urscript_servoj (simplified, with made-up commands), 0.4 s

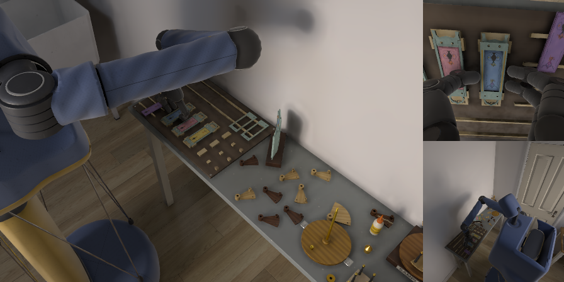R joints 87 11 -115 109 -67 -12 90, 579 69 821, 1 -1 -100, -10 99 -1, 47, tips 0 -36 158, 15 34 160, -15 34 160. Torso joints 794. Base. Camera 58 -1063 2033, 34 56 -75, 82 -57 -5
servoj([1.5196, 0.1977, -2.0122, 1.9046, -1.1680, -0.2035, 1.5785])
rq_move(176)
set_thumb([0.000, -0.036, 0.158])
set_index([0.015, 0.034, 0.160])
set_middle([-0.015, 0.034, 0.160])
set_torso([0.794])
set_base([0.000, 0.000, 0.0000])

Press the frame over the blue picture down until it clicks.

servoj([1.5350, 0.1958, -2.0136, 1.9151, -1.1668, -0.1932, 1.5892])
rq_move(216)
set_thumb([0.000, -0.023, 0.159])
set_index([0.015, 0.021, 0.160])
set_middle([-0.015, 0.021, 0.160])
set_base([0.000, 0.000, -0.0001])
